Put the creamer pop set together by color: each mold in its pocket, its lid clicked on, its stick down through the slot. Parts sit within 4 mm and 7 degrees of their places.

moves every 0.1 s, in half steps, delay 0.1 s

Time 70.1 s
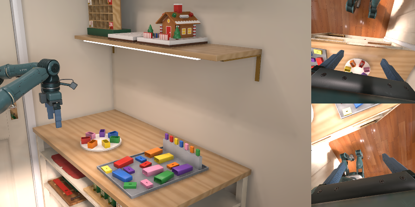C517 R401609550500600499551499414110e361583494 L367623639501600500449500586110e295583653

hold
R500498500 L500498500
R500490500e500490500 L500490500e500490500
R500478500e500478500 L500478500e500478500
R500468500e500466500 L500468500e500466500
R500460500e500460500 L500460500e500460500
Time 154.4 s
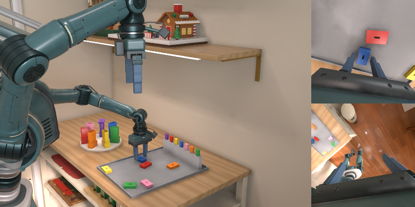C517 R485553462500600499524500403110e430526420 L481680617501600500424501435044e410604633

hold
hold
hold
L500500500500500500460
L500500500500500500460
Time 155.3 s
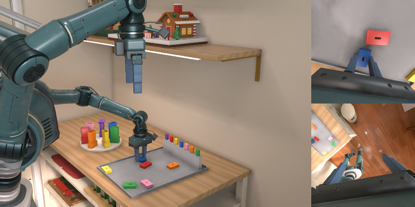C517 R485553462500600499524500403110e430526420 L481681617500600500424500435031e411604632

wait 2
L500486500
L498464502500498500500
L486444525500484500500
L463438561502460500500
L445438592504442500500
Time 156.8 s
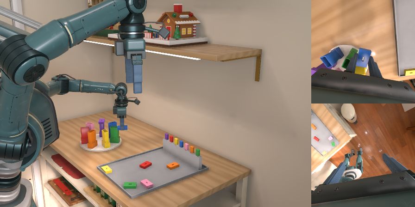C517 R485553462500600499524500403110e430526420 L452654665499600509520509402031e378592644

L434486605508432493500
L448502586508446493500
L466518555506466498500
L484520527504484500500
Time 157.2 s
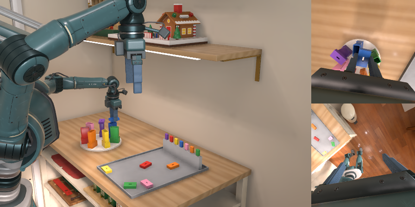C517 R485553462500600499524500403110e430526420 L440651683499599512557511419031e373591645

L495512508502494500500
hold
hold
hold
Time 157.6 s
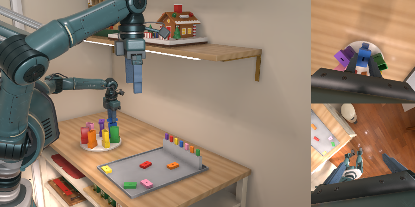C517 R485553462500600499524500403110e430526420 L438654687498599514564512424031e373591644

hold
hold
L502500498
hold
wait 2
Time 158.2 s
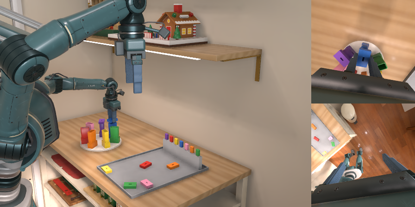C517 R485553462500600499524500403110e430526420 L438654686498599514563512423031e373591645

L500506500e502494502
L500512500
L500512500
L498512500498500500500
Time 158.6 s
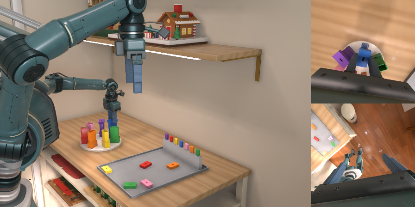C517 R485553462500600499524499403110e430526420 L438656686498599513563512423031e374591645

L498506502
hold
L500500506
L501500508
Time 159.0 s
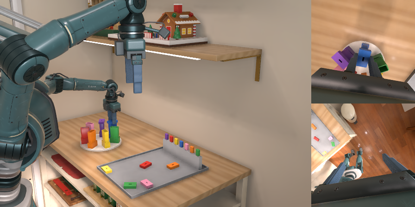C517 R485553462500600499524499403110e430526420 L438657687498599513563511423031e374591645

L500502506496500498500
L500504502492500499500
L500506500486500497500
L502508498484498497500
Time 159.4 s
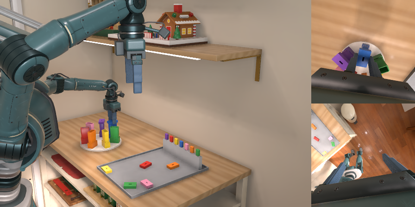C517 R485553462500600499524500403110e430526420 L438657688499600509563507423031e375591644

L500514498486498497500
L500520496492500499500
L498528498
L498538500
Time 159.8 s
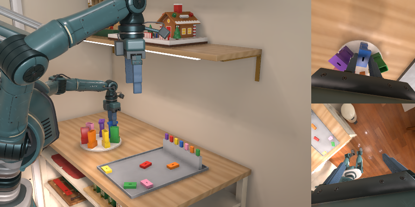C517 R484553461500600500524500403110e430526420 L438659687501600500564500423031e378592644

L498540500
L498536500
L498524500
L498510500
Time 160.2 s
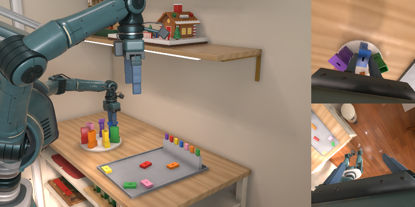C517 R484553461500600500524500403110e430526419 L438659687501600501564500423031e378593644

L498508500
L498508500498500500500
hold
hold
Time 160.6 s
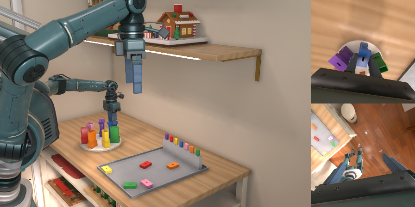C517 R485553461500600499524500403110e430526420 L438659687501600500564499423031e378593644

L500502502500500500500
hold
hold
L500502500
L500502500500500500513
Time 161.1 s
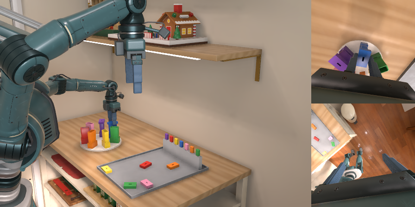C517 R485553462500600499524500403110e430526420 L438659688501600500564499423031e378593644

hold
hold
hold
L500498500
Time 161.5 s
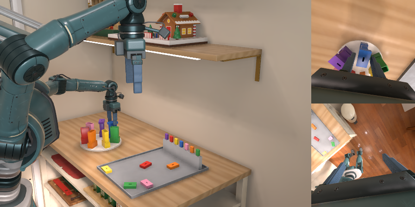C517 R485553462500600499524499403110e430526420 L438659688501600499564499423044e378593644

L500482498
L504464496
L528458470502502500500
L559464437504502498500
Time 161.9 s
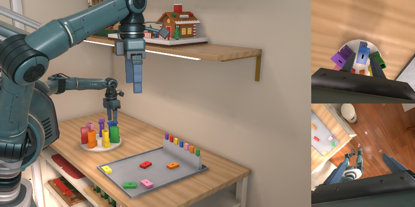C517 R485553462500600499524499403110e430526420 L440653685501600500564499423044e377591644

L580482414504502496500
L585500407504500494500
L587514407504502494500
L587518407504502494500
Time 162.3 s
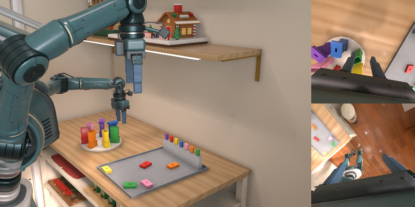C517 R485553462500600499524499403110e430526420 L455651669505600503563499422044e380591644

L587522405504502496500
L587524405506502494500
L585526407506502494500e569506481
L583528409504502494500e572510474
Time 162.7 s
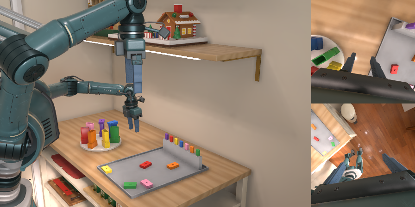C517 R485553462500600499524499403110e430526420 L473656649509599506562500421044e392594642

L585526409504502494500e576514468
L583530409504502494500
L583532409506502494500
L585532409506502494500
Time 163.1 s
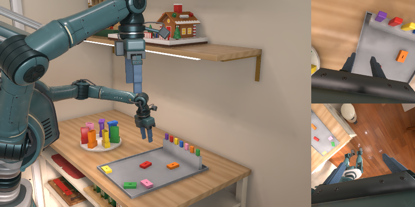C517 R485553462500600499524499403110e430527420 L491662630513599509561499421044e408597635

L583534409506502494500
L581534410504502494500
L577536412504502494500
L574538418506504494500
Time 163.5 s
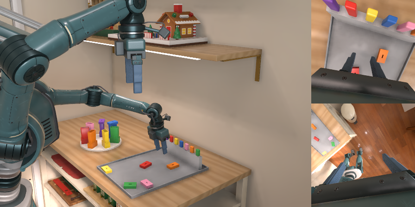C517 R485553462500600499524499403110e430527420 L511670609517598512559500420044e429603618

L557534437
L539526459502500496500
L519516483
L506506494
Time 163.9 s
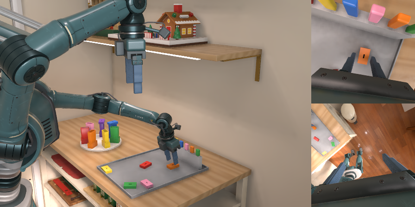C517 R485553462500600499524499403110e430527420 L520676599520597514559500419044e437606606

hold
hold
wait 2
L498512500
L498522500502502500500
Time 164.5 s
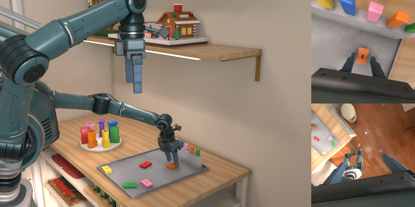C517 R485553462500600499524500403110e430527420 L520676599520597514559499419044e437607606

L498526498
L500520500
L500512500
hold
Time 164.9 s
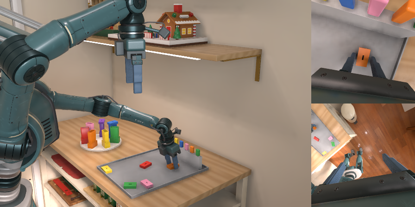C517 R485553462500600499524500403110e430527420 L520680599520597515558500419044e437608605

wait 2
L500500500500500500460
L500500500500500500460
L500500500500500500460
hold
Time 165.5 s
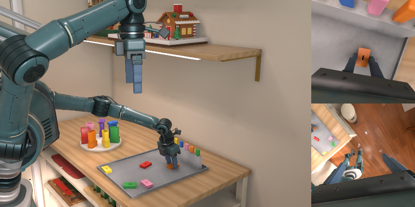C517 R485553462500600499524500403110e430527420 L520681599520597515558500419032e437609604

hold
hold
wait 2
L492492505500498500500
L481478511500496500500
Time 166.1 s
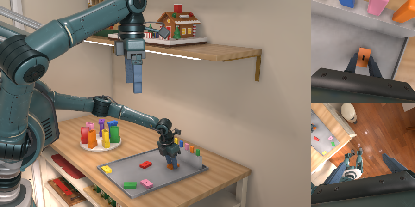C517 R485553462500600499524500403110e430527420 L519680599520597515558500419031e437608605

L456464525500492498500
L427458540500488498500
L404456552498486498500
L396458556498486498500
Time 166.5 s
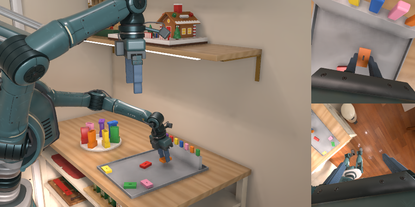C517 R485553462499600499524500403110e430527420 L505672607521596516564499423031e425603622

L394460556498484498500
L394462556500484498500e401468570
L394464556500484496500
L394466556498484498500
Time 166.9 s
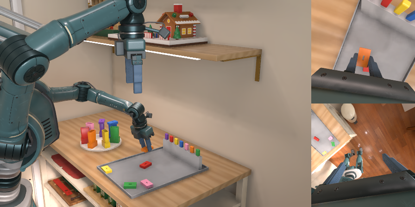C517 R485553462499600499524500403110e430527420 L483664618522596518572497431031e404597637

L394468556498484498500
L394470556500484498500
L392472556500484496500
L392472556500484496500
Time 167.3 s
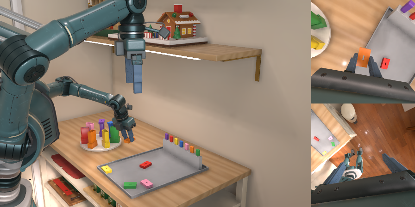C517 R485553462499600499524500403110e430527420 L461658630522595520580494440031e379593644

L392472558498486496500
L394476556498486498500
L392478556500484496500
L392482556500484496500
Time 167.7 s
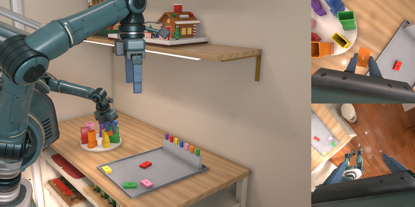C517 R485553462499600499524500403110e430527420 L438653641523595521586491449031e353588642

L394486556500486496500e387480459
L396494556500486496500e398486452
L415506545500488498500
L444518530500492500500
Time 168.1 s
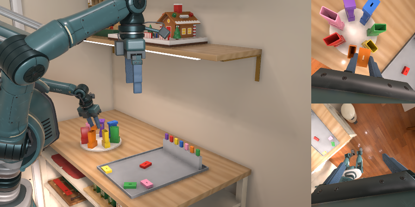C517 R484553462500600499524500403110e430526420 L417652652524594523590488458031e331584633

L473518516500496500500
L490510507
hold
hold
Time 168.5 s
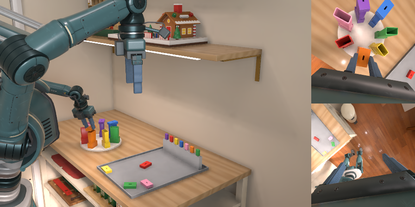C517 R485553462500600499524500403110e430526420 L414654654523594523591488459031e329583631

L500506500500498500500
L500512500
L500512500
L500510498
hold
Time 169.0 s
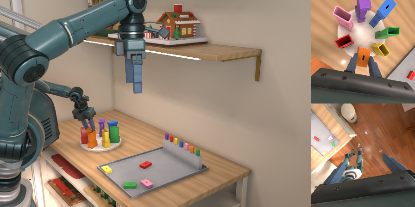C517 R485553462500600499524500403110e430526420 L414656654523594524591488460031e329583632

L502502500
L506500504
L508500503
L506502502498500504500
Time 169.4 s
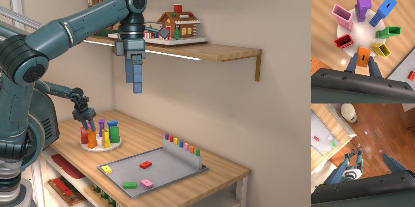C517 R485553462500600499524500403110e430526420 L414657655523594524591488460031e331584632

L502504502499500508500
L500506500499500514500
L500508498497500518500
L498514498497498516500
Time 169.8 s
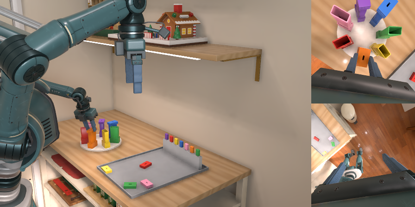C517 R485553462500600499524500403110e430526420 L415657655518596523591492460031e333584634

L496520500499500510500
L498526500500500504500
L498536500
L498538500
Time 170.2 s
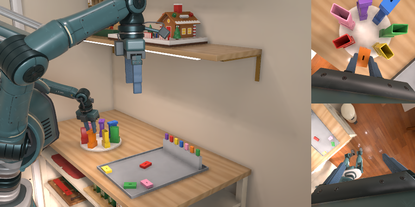C517 R484553461500600500524500403110e430526420 L415659655510597523592500461031e338584637

L498536500
L498522500
L498508500
L498506500
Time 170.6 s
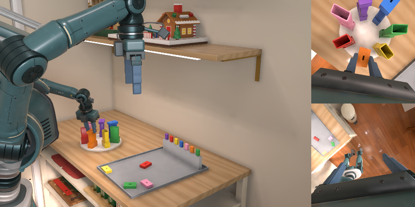C517 R484553461500600500524500403110e430527420 L415659655510597523592500461031e338584636

L498506498
hold
hold
L500500500500500500500
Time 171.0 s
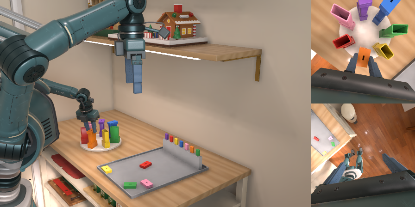C517 R485553462500600499524500403110e430527420 L415659655510597523592500461031e337584636

hold
hold
hold
L500502500500500500534
hold
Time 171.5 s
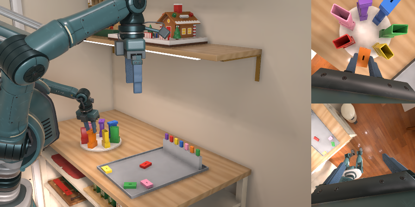C517 R485553462500600499524500403110e430526420 L415659655510597523592500461031e337584636

hold
hold
hold
hold
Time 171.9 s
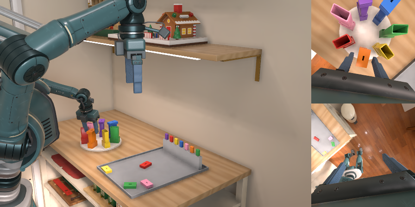C517 R485553462500600499524499403110e430526420 L415659655510597523592500461063e338584636

L500498500
L500484500498500500500
L500464496
L512454467498508500500
